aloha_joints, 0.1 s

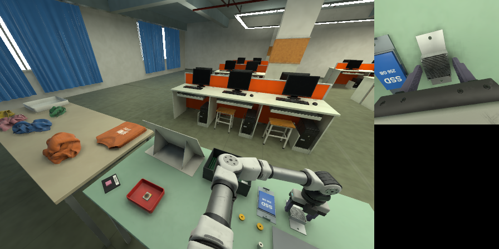R joints 7 84 96 82 95 83 -71, 624 -440 28, 0 -1 -100, -32 -95 1, 70. Torso joints 655. Base. Camera 259 15 671, 85 14 -51, 16 -99 0
[0.130, 1.471, 1.673, 1.433, 1.655, 1.451, -1.248, 0.64, 0.655, 0.000, 0.000, 0.000]

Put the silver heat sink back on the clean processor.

[0.131, 1.465, 1.679, 1.429, 1.660, 1.444, -1.247, 0.27, 0.655, 0.000, 0.000, 0.000]
